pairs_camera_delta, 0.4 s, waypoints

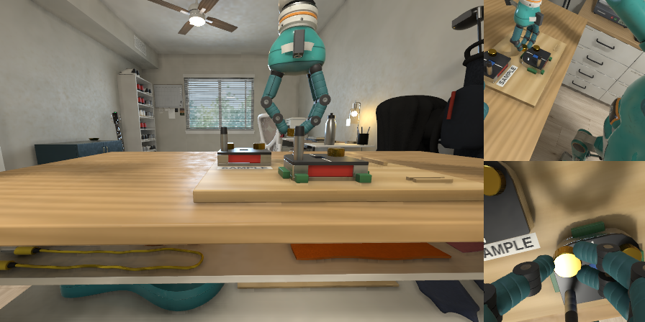R 90 -62 333, 0 98 17, 98 3 -18, 16, tips 0 -17 145, 12 15 146, -12 18 146. L -222 -260 124, 88 44 20, 27 -11 -96, 126, tips 0 75 145, 12 -74 147, -12 -74 147. Base. Camera 87, 0 -99 -17

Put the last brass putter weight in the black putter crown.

R: position x=-4 y=+12 z=-33 rotation rx=-0.6 ry=-11.6 rz=-2.1 grip=-15 thumb thumb_x=+0 thumb_y=+8 thumb_z=-3 index index_x=+0 index_y=-6 index_z=-2 middle middle_x=+0 middle_y=-5 middle_z=-2 | L: position x=+0 y=+0 z=+0 | base forward=+1 left=+0 turn_left=+0.0
